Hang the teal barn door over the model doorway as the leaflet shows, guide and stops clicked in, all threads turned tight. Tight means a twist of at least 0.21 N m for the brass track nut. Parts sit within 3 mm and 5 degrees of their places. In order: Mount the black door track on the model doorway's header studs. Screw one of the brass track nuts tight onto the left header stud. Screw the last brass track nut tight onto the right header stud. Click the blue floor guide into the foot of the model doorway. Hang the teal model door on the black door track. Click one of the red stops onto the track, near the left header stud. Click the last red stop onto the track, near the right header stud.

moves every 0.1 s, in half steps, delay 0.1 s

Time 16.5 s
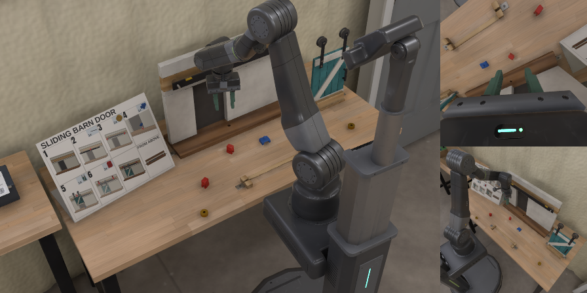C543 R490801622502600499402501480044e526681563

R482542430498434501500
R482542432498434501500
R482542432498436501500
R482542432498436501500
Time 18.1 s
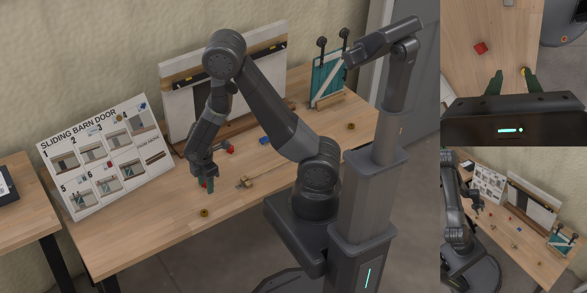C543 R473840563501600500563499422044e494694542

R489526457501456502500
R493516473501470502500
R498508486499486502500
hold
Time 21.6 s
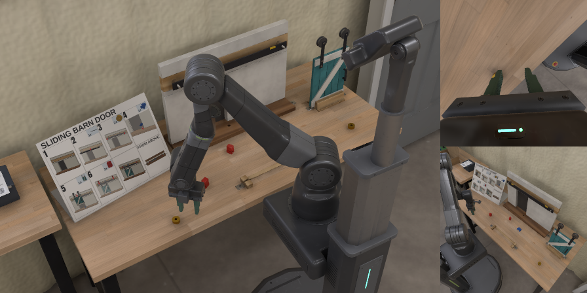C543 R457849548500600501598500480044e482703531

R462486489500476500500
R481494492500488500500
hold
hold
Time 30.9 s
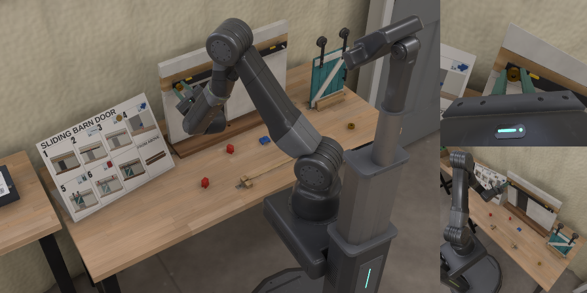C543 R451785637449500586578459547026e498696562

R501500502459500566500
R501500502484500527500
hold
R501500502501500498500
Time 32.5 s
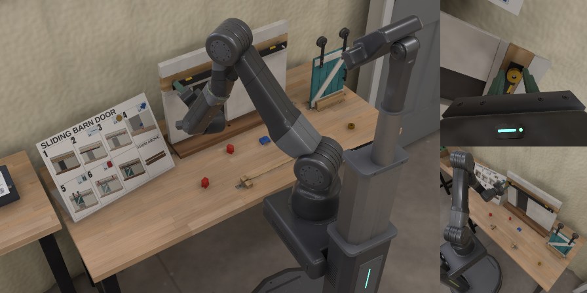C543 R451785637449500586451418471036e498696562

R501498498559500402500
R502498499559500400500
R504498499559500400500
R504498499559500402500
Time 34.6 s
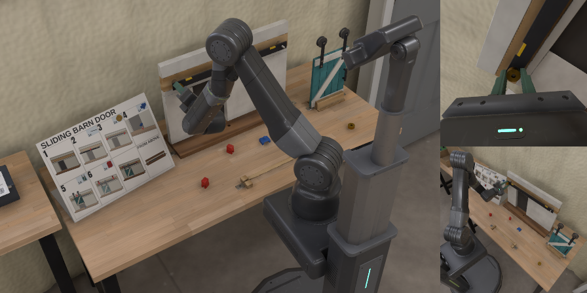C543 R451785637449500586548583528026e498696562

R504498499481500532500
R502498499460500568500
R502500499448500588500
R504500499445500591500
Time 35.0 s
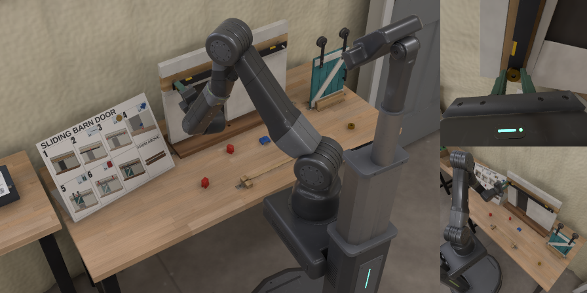C543 R451785637448500586516598510026e498696562

R504500501445500591500
R504500501445500591500
R502500499444500593500
R502500499444500593500
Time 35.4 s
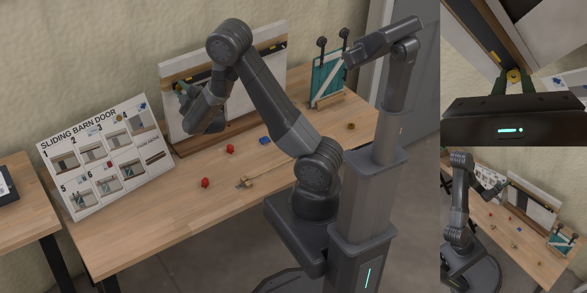C543 R451785637449500586449581470026e498696563

R502500499445500591504
R502500499445500591500
R502500499445500591500
R502500499445500591500
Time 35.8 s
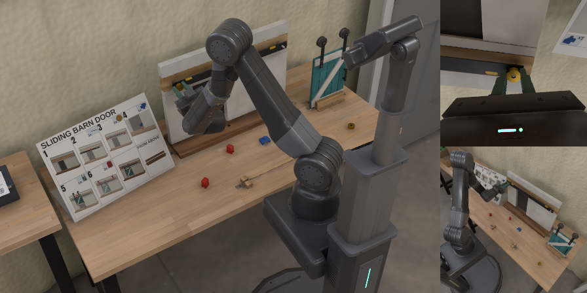C543 R451785637449500586415511449025e498696563

R502500499446500593500
R502500499444500593500
R502500499445500591500
R502500499445500591500
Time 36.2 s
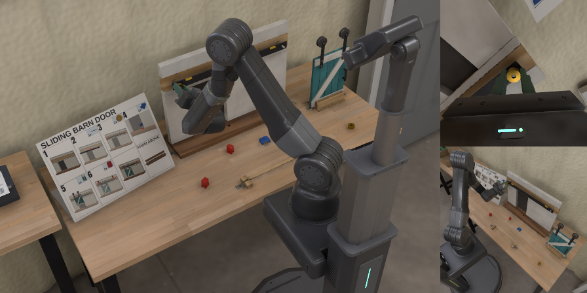C543 R451785637449500586435434461025e498696563

R502500499445500591500
R502500499446500593500
R502500499446500593500
R502500499446500593500
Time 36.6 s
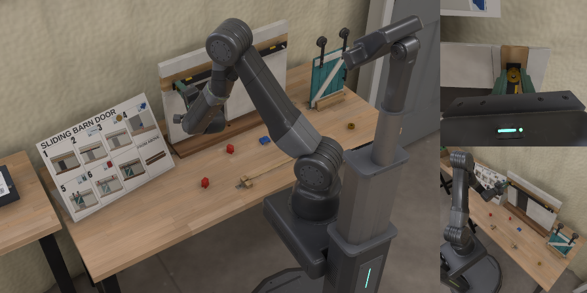C543 R451785637449500586497400498025e498696563

R502500499446500593500
R502500499445500591500
R502500499445500591500
R502500499446500593500
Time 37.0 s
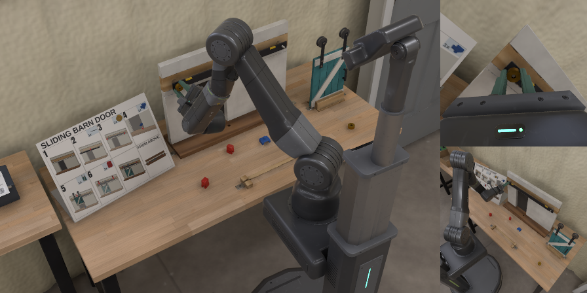C543 R451785637449500586561429536025e498696562

R502500499446500593500
R502500499446500588510
R502500499464500559500
R502500499488500524500
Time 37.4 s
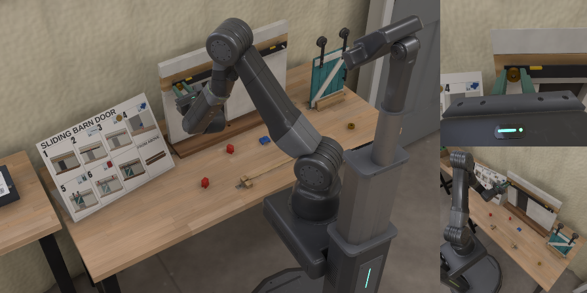C543 R451785638449500586586499551025e498696563

hold
R502500499500500500500
hold
R502498499501500498500
R502498499520500466500
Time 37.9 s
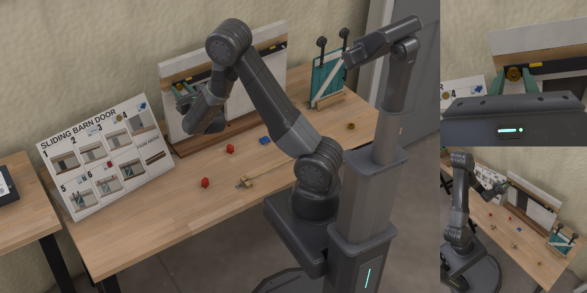C543 R451785638449500586586504551035e498696563

R504498499544500424500
R504496499556500405500
R502498499559500402500
R501498498559500402500
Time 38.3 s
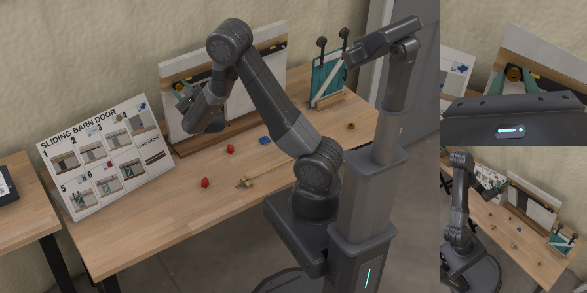C543 R451785638449500586570442542035e498696563

R501498498559500402500
R504498499559500400500
R504498499559500400500
R502498499559498402500
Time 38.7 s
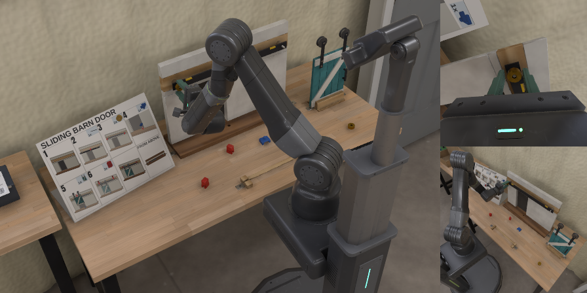C543 R451785638449500586505400504035e498696562

R502498499559498402500
R502498499559500400500
R504498499559500400500
R504498499559500402500
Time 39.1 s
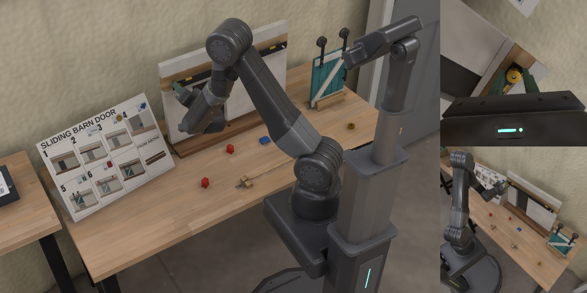C543 R450785638449500586437432463035e498696563

R502498499559500402500
R502498499559500402500
R503498497561500400500
R504498499561500400500
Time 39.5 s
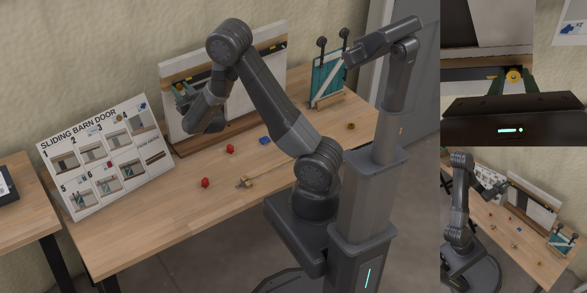C543 R451785638449500586415514449035e498696563

R502498499559500402500
R502498499559500402500
R502498499559500402500
R504498499559500402500
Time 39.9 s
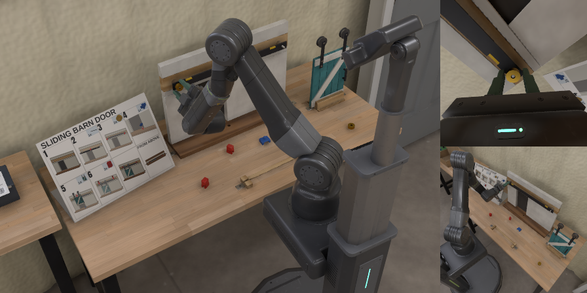C543 R450785638448500586456586474035e498696563

R504498499559500400500
R502498499559500400500
R502498499558500404484
R501498498539500436500
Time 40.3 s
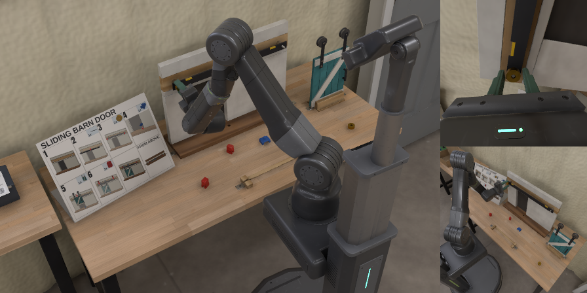C543 R451785638448501586530594517035e499696563

R503498497516500475500
R504498499
hold
hold
R502500499499500502493
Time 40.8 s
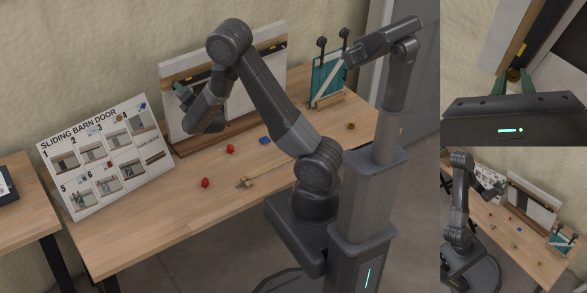C543 R450785637449500586548583529026e498696563

hold
R502500499500500500500
hold
hold
R504500499474500542500
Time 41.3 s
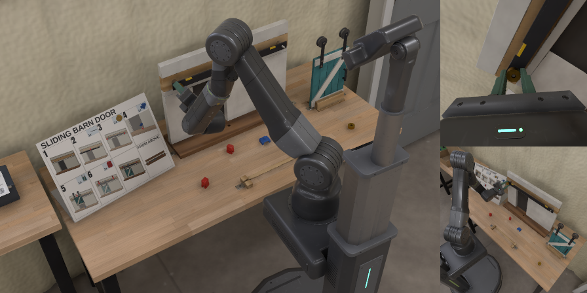C543 R450785637449500586547583528026e498696563

R502500499450500585500
R504500499441500598500
R504500499439500599500
R502500499439500600500
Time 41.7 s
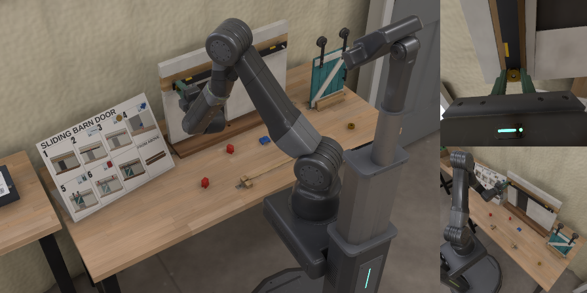C543 R451785638448500586490599494026e498696563

R502500499439500600500
R502500499439500600500
R502500499441500600500
R502500499441500598500
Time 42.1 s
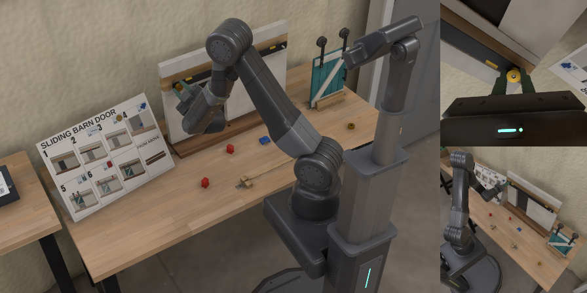C543 R451785638449500586427553456025e498696563

R502500499439500599500
R502500499439500600500
R502500499441500600500
R502500499441500598500
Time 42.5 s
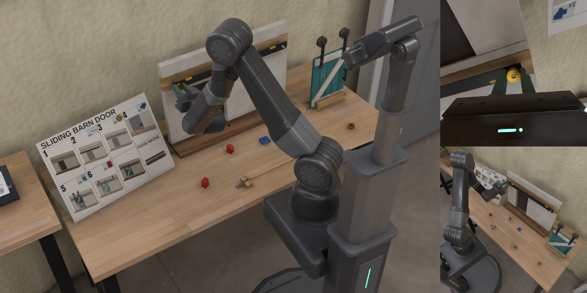C543 R451785638449500586419467451025e498696563

R502500499441500598500
R502500499441500600500
R502500499439500600500
R502500499439500600500
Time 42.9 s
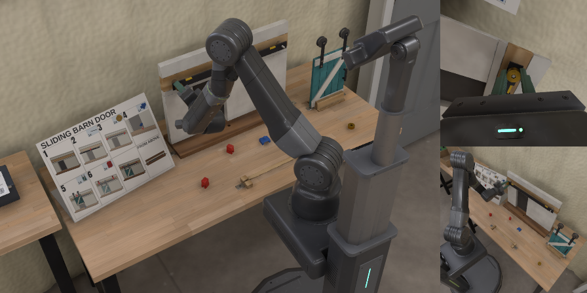C543 R451785638449500586471406482025e498696563

R502500499441500598500
R502500499441500598500
R502500499441500600500
R502500499441500600500
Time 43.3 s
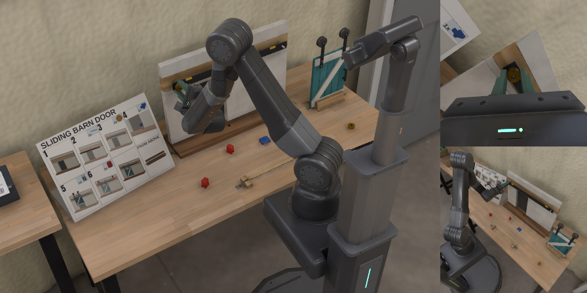C543 R451785638449500586544414526025e498696563

R502500499441500600500
R502500499441500600500
R502500499446500593510
R502500499465500557500
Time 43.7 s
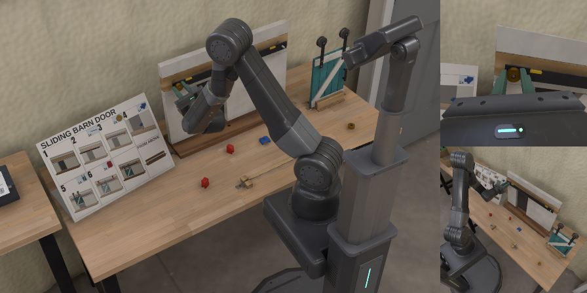C543 R451785638449500586585485551025e498696563

R502500499489500520500
hold
R502498499504500493500
R502496499526500458500
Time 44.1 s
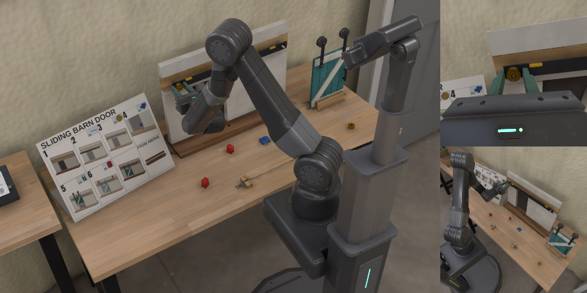C543 R450785638449500586586504551035e498696563

R502498499548500421500
R502498499558500404500
R503498497559500400500
R503498497559500400500
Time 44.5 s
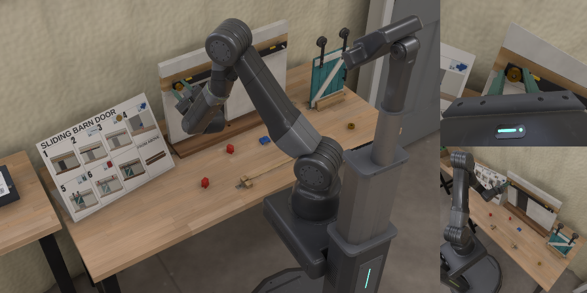C543 R450785638449500586568439541035e498696563

R502498499559500402500
R502498499559500402500
R504498499559500400500
R504498499559500400500
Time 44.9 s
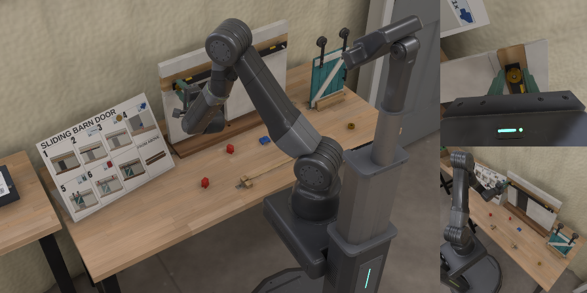C543 R450785638449500586502400501035e498696563

R502498499559500402500
R502498499559500402500
R502498499559500400500
R504498499559500400500
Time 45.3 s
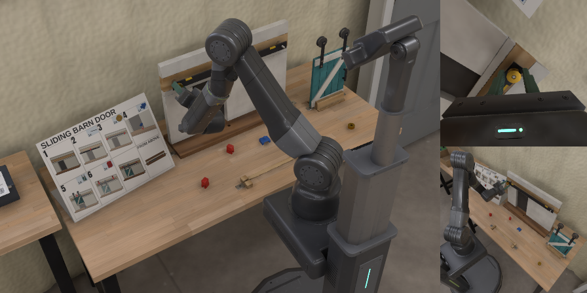C543 R450785638449500586434435461035e498696563

R504498499559500402500
R502498499559500402500
R501498498559500400500
R503498497559500400500
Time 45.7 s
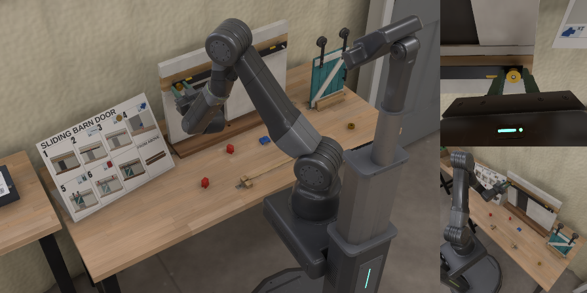C543 R450785638449500586416519450035e498696563

R504498499559500402500
R502498499559500402500
R502498499559500400500
R502498499559500400500
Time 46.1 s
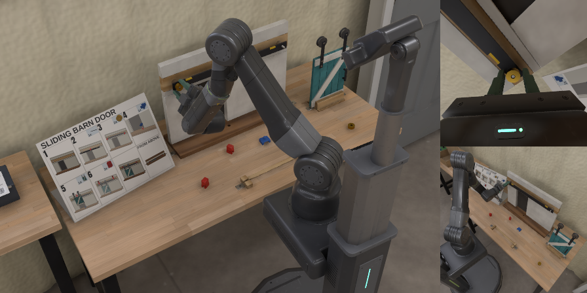C543 R450785638449500586460588476035e498696563

R504498499559500402500
R504498499559500402500
R502498499555500409484
R502498499535500443500
